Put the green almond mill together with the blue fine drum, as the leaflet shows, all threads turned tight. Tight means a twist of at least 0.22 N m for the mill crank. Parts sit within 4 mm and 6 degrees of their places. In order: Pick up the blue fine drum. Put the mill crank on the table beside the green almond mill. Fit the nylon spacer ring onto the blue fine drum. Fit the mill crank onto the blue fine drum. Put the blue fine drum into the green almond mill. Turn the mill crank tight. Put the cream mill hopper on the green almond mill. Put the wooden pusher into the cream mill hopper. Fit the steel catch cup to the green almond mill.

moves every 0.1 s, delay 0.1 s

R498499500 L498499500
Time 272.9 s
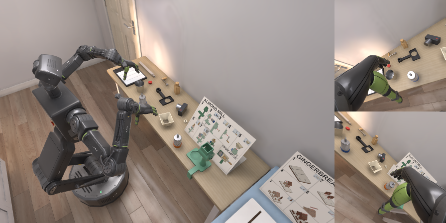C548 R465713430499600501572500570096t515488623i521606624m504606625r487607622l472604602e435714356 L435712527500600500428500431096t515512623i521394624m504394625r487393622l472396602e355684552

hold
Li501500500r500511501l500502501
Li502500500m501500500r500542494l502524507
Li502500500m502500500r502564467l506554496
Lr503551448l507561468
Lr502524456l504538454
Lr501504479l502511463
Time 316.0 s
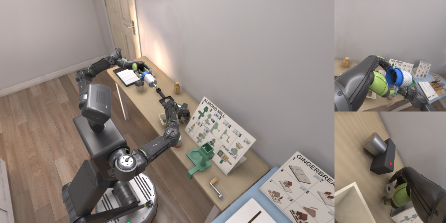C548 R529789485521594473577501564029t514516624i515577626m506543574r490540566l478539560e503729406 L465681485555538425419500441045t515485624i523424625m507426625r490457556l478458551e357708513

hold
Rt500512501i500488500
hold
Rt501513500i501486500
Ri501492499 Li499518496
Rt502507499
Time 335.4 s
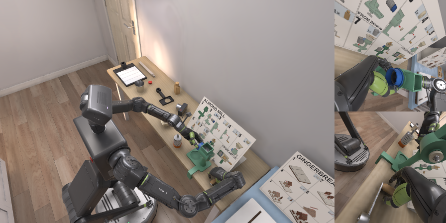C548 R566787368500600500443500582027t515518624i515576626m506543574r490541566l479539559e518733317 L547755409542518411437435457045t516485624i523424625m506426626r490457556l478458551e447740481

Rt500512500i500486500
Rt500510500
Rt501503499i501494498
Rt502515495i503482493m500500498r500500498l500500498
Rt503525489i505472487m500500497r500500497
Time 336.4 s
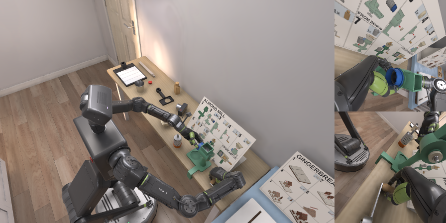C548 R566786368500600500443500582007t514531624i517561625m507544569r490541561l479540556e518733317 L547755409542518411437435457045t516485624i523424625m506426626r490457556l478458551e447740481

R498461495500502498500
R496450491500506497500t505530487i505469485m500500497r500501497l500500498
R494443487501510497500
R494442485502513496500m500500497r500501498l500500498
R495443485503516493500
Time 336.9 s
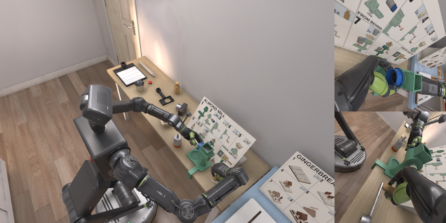C548 R565762364504600501452501587007t515531624i515561625m507544565r490541558l479541553e514723306 L547755408542518411437435457045t516485624i523424625m506426625r490457556l478458551e447740481

R496448488504520491500
R497457492506523490500m500501499r499501499l500501499
R499468497508524489500
R502477502509523489500
R504484507510522488500 Lt502466491i499518496m500514496
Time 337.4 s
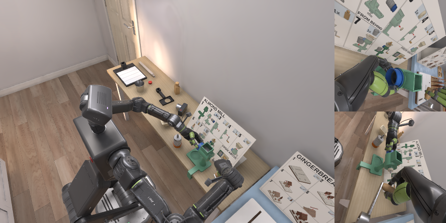C548 R565739359523597505490497599007t515531624i515561625m507545563r490542556l478542551e501707289 L547755408542518411437435457045t516485624i523424625m506426625r490457556l478458551e447740481

R506488509511521488500e478479484
R507489511512520488500e480482488
R507488512512518488500e485485492
R507489511511515489500
R506488510511513490500
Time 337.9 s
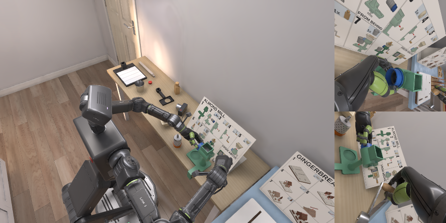C548 R570733365545588512523476594008t516531624i515561625m507545563r490542556l478542551e491698283 L547755408542518411437435457045t514485624i524424625m506426625r490457556l478458551e447740481

R505488509510511491500
R504489509509509492500
R503489508508507493500
R503489506508506493500
R503489506508506494500
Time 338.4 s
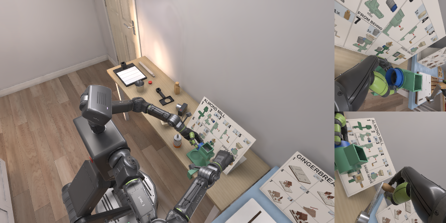C548 R574727370560578516534456583008t516531624i515561625m507545563r490542556l478542551e490697282 L547755408542518411437435457045t514485624i524424625m506426625r490457556l478458551e447740481

R502489506508505494500
R502489506508505493500
R503488505508505493500
R503488505509504493500
R502488504510504493500 Lt504467492
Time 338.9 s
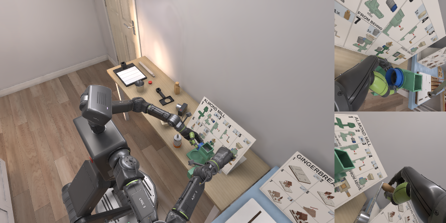C548 R576721373571567521536440572008t516531624i515561625m507545563r490542556l478542551e491702282 L547755408542518411437435457045t514485624i524424625m506426625r490457556l478458551e447740481

R501489504510503493500
R501489504510503493500
R501491503510502493500 Lt505466491
R500493502510501493500
R499495501510500493500
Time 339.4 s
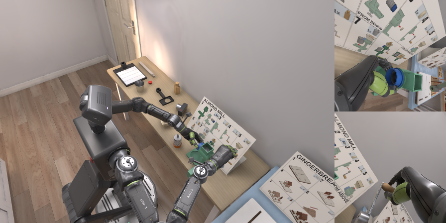C548 R578716374579553529530424557008t516531624i515561625m507545563r490542556l478542551e492706282 L547755408542518411437435457045t515485624i524424625m506426625r490457556l478458551e447740481

R498498500511499493500
R497502499511499494500
R496507499511498494500
R495512498512496494500
R494519497512495495500
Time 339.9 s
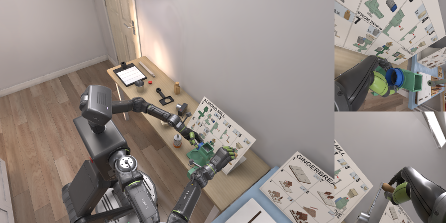C548 R578718374584537540520411541008t516531624i515561625m507545563r490542556l478542551e492708283 L547755408542518411437435457045t516485624i524424625m506426625r490457556l478458551e447740481

R492525497512494495500
R491525498511494496500
R493520498508495497500
R495514498505496498500
R497506499
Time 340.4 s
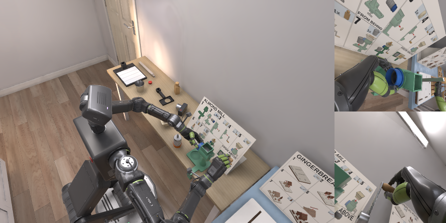C548 R575730373582522553510403524008t516531624i515561625m507545563r490542556l478542551e496710285 L547755408542518411437435457045t516485624i524424625m506426625r490457556l478458551e447740481

R498501500
hold
Rt502530487r500501499
hold
hold
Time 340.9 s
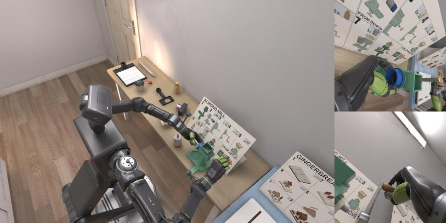C548 R575731373581521554509403523007t515531624i515561625m507545563r490543556l478542551e496710285 L547755408542518411437435457045t516485624i524424625m506426625r490457556l478458551e447740481

R498498501501500500500
R497498503
R496498506
R495497508501499501500
R494497509
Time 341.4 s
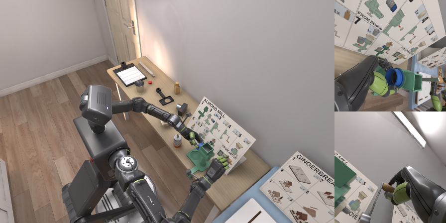C548 R574731374581521555510403522007t515531624i515561625m507545563r490543556l478542551e497710286 L547755408542518411437435457045t516485624i524424625m506426625r490457556l478458551e447740481

R494498509
R495499507
R495499506
R495499504501500500500
R497500502502500501500
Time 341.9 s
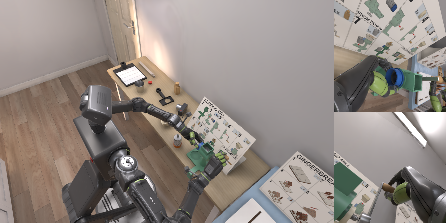C548 R572731378581521555510403521007t515531624i515561625m507545563r490543556l478542551e499711287 L547755408542518411437435457045t516485624i524424625m506426625r490457556l478458551e447740481

R499502498503501503500
R500502496505502504500
R500501496506502504500
R500501498506501504500t505530488
R501500501502501505500
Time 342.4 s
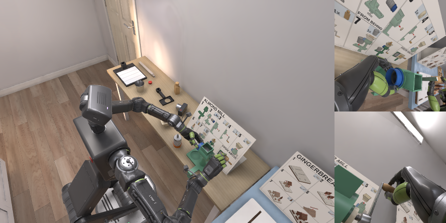C548 R572732377581521555517402513007t514531624i515561625m507545563r490543556l478542551e499711288 L547755408542518411437435457045t516485624i524424625m506426625r490457556l478458551e447740481

R502499504498501506500 Lt503466491i497519496
R504499506495501509500
R507500507492500512500
R509501508490500514500
R509501508490500514500
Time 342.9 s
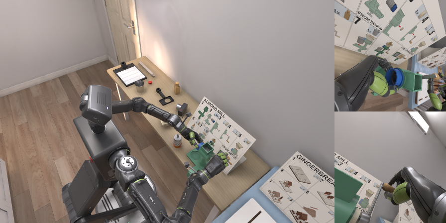C548 R575734379576539552533408520008t515530624i515561625m507545563r490543556l478542551e498710287 L547755408542518411437435457045t516485624i523424625m506426625r490457556l478458551e447740481

R507501507491500513500
R505501506492500510500
R503500504495500506500
R500499502498500503500
hold
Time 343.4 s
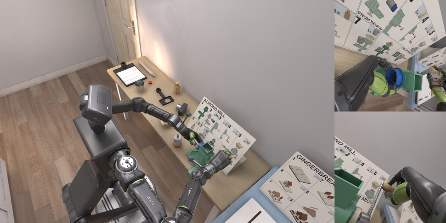C548 R579736382567558546549419532008t515530624i515561625m507545563r490543556l478542551e499709287 L547755409542518411437435457045t516485624i523424625m506426625r490457556l478458551e447740481

Lt502466491i499519496
R499499500500500500500
hold
Rt502523492i504476491
R499499499t501508498i502492498
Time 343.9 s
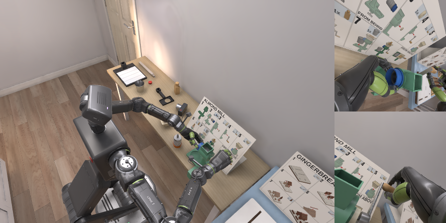C548 R579736382566559546550419532008t515530624i515561625m507545563r490543556l478542551e499709287 L547755409542518411437435457045t515485624i524424625m506426625r490457556l478458551e447740481

R500499498499499500500t500499500i500501500
R500499498498499502500t500497500i499503500
R501498499497500504500t500495500i499504500
R502499500494501508500t499493500i499508500m500498503r500498504l500500503
R502500501492500511500t499495500m500499507r500499504l500499503
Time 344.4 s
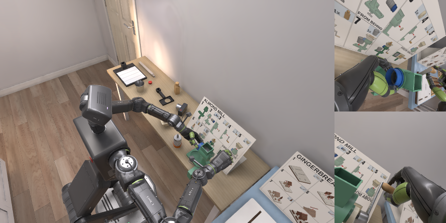C548 R579736381563564544553423535014t516526624i516566626m507545563r490543556l478542551e499709287 L547755408542518411437435457045t515485624i524424625m506426625r490457556l478458551e447740481

R501500503491500513500i500504499m500499509r500498507l501498506
R502500503491500513500r500500504l500499503
R501501502492500512500m499500504r500500504l500500503
R499501501493500510500t500501500m499500502r500500502l500500502
R498500501495500507500r500500502
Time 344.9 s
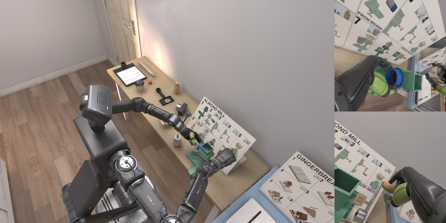C548 R580738382547582534568443545020t515522624i515571625m506543573r490541563l478540557e502709290 L547755408542518411437435457045t515485624i524424625m506426625r490457556l478458551e447740481

hold
Rr500499501l501500501
Rm500501501r500499501
Ri499501500r500499501l501499501
R501500501498500501500t500511500i500490500l500499501
R504502503497500504500
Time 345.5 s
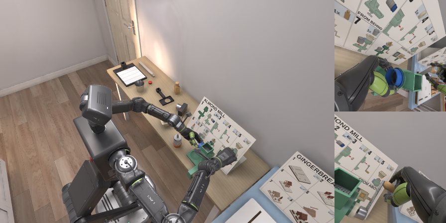C548 R580739382543585531571448547019t515523624i515572625m506544574r490540566l479539559e503709291 L547755408542518411437435457045t515485624i524424625m506426625r490457556l478458551e447740481

R507507506497500504500t500511500i500489500
R511515509t500502499i500498499
R513527510t501512496i502488496m500500498r500500498l500501498
R513537510500499500500t503523491i504478491m500500497r500500497l501500497e513506513
R506544506t503528488i505473488m500500497r500500497l501500497e509508511
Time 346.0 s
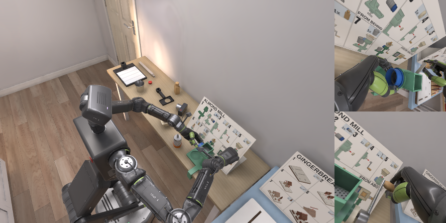C548 R586748386539588528573452549000t515537623i516558624m506544573r490540565l478539559e509711297 L547755408542518411437435457045t515485624i524424625m506426625r490457556l478458551e447740481

R497546500m500500497r500500497l501501497e504509505
R486547493m500500498r500500497l501501498
R476543487i504480490m500501498r500500497l500500498
R468534481t503523489r500500497l500500498
R463523477t503524489i504479490m500499499l500500498
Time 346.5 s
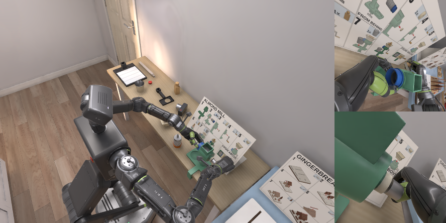C548 R582773383538589527573454550000t516541622i517552622m506548566r490540560l479540555e508715295 L547755409542517411437435457045t515485624i524424625m506426625r490457556l478458551e447740481

R459512475
R458501473i504480490r500501498l500501498
R459490474t503523490i504481491m500498500
R462480475501500500500t502521491i503484492
R467471478t502520492i503485493m500498500r500501499l500501499
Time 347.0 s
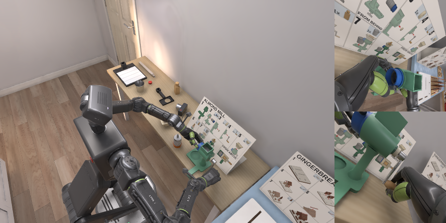C548 R562776370539588527573453550000t516541622i517552623m506549565r490541557l478541552e494706284 L547755409542517411437435457045t515485624i524424625m506426625r490457556l478458551e447740481

R473463481t502518492i503486493 L499499499
R481458486t502517493i502486494r499501499
R489454492t502515494r499502499
R499451498501500500500i501483492m500498500
R508450503
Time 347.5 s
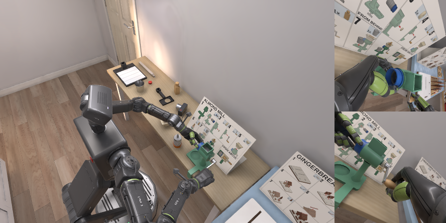C548 R552756363538589527573454550000t516543622i516555624m506548565r490542556l478542551e480690279 L547755409542517411437435458045t515485624i524424625m506426625r490457556l478458551e447740481

R517453509
R525458515
R532466520t501516493i503484493m500499499
R537477525
R533487522t501518492
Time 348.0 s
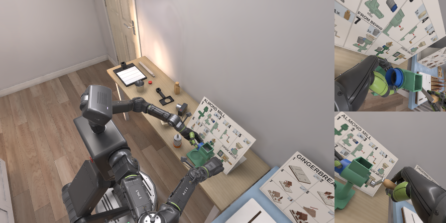C548 R564737371537589526573454551000t517541622i520552623m506547564r490543556l478542551e490681287 L547755409542518411437435457045t514485624i524424625m506426626r490457556l478458551e447740481

R522495515
R512498508t502519492m500498499 Lt505466492m500515495
hold
hold
hold
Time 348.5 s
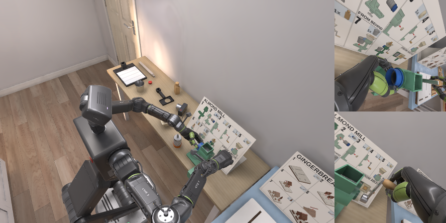C548 R573736377538588527573453550000t517540622i522551623m506546563r490543556l478542551e496685290 L547755408542518411437435457045t515485624i524424625m506426625r490457556l478458551e447740481

R505499505e507503504
R512501510t503519492e514506509
R518507514e519510512
R521513516e522508517
R522518516i497486493e523504521
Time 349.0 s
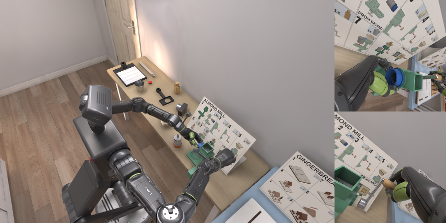C548 R579739381538588528573453550000t517541622i522551623m506546562r490543556l478542551e504686296 L547755408542518411437435457045t515486625i524424625m506426625r490457556l478458551e447740481

R519529515500500499500t503520491e524508523
R515541513e523518520
R505550508t503519492i494486492e519527514
R494554501t503519492i494484492e511531504
R481550492t504520491i495483490e502529494 Lt502465491i498517496m500512496
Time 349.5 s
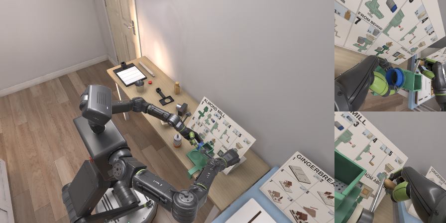C548 R588759388538589526573454550000t517542622i523551623m506547563r490543556l478542551e515694306 L547755409542518411437435457045t516487625i524425625m506427625r490457556l478458551e447740481

R473543484t506520491i499484492e495524487
R464533478t507518492i502485493e489518482
R458522475e479518471
R461509476i501486494e471522467
R468499479
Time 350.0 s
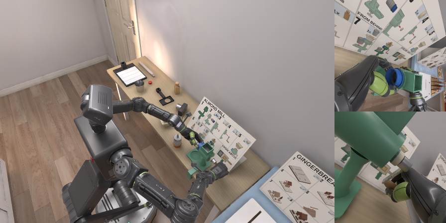C548 R573779378538589526573454550000t518541622i517552623m506546563r490543556l478542551e507704294 L547755409542517411437435458045t515485624i524424625m506426625r490457556l478458551e447740481

R472496485501500500500t504518493i502487495
R472492488502499501500
R470484485t502517493
R470476482t502515494i502488495e450522478
R473465483t502514494i502489495e455510482
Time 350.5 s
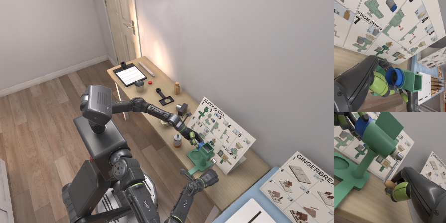C548 R559774368538588528573453550000t519541622i517553624m506546563r490543556l478542551e482722279 L547755409542517411437435457045t516485625i524424625m506426625r490457556l478458551e447740481

R479456486t502513495i502490496e463503487
R488451491t502512495e477501493
R498449498t501513495i502488495e494504499
R509449506i502486494e513506505
R518451513501501499500e530504512
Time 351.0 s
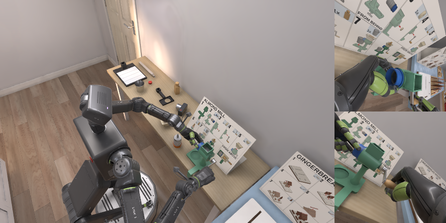C548 R553750364538588527573453550000t519542622i517555624m506546563r490543556l478542551e475724276 L547755409542517411437435458045t515485624i524424625m506426625r490457556l478458551e447740481

R527459519t501514495i503485494e541495516
R535468524t500515494i503484494e546480518
R540480527500500499500t500517493
R542490528t500516493i501487494
R541505527t500514494i501489495
